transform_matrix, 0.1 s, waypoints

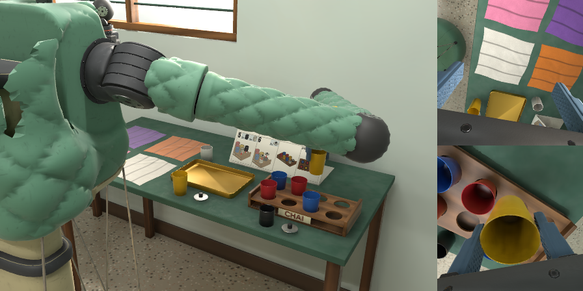R 727 -523 971, 0 0 -100, 64 -76 0, 58. L 679 359 1224, 0 0 -100, 100 -7 0, 110. Base. Camera -739 -871 1626, 82 42 -39, 46 -89 1
right matrix: 0.765 0.644 0.000 0.727 0.644 -0.765 -0.002 -0.523 -0.002 0.002 -1.000 0.971; gripper: 0.058
left matrix: 0.068 0.998 0.004 0.679 0.998 -0.068 -0.002 0.359 -0.002 0.004 -1.000 1.224; gripper: 0.110
base: 0.000 0.000 0.000

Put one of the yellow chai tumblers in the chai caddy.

right matrix: 0.761 0.648 0.002 0.700 0.648 -0.761 0.001 -0.551 0.002 0.000 -1.000 0.941; gripper: 0.054
left matrix: 0.066 0.998 0.004 0.679 0.998 -0.066 -0.003 0.360 -0.002 0.004 -1.000 1.224
